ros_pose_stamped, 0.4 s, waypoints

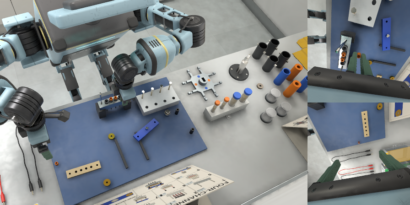R 513 -320 244, 0 1 -100, 99 -10 0, 110. L 437 -2 134, 1 0 -100, 100 -9 1, 11. Base. Camera 943 -278 1066, -41 34 -85, 50 86 11
right_pose: {position: {x: 0.5134, y: -0.3203, z: 0.2436}, orientation: {x: -0.742, y: -0.670, z: -0.003, w: 0.003}}
right_gripper: {position: 0.1100}
left_pose: {position: {x: 0.4366, y: -0.0019, z: 0.1341}, orientation: {x: 0.739, y: 0.674, z: 0.004, w: 0.002}}
left_gripper: {position: 0.0113}
base: {forward: 0.0000, left: 0.0000, turn_left: 0.000}

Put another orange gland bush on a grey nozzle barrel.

right_pose: {position: {x: 0.5131, y: -0.3200, z: 0.2436}, orientation: {x: -0.742, y: -0.670, z: -0.003, w: 0.003}}
left_pose: {position: {x: 0.3916, y: 0.0034, z: 0.1255}, orientation: {x: 0.739, y: 0.674, z: 0.002, w: 0.002}}
left_gripper: {position: 0.0084}
base: {forward: -0.0001, left: 0.0002, turn_left: 0.000}
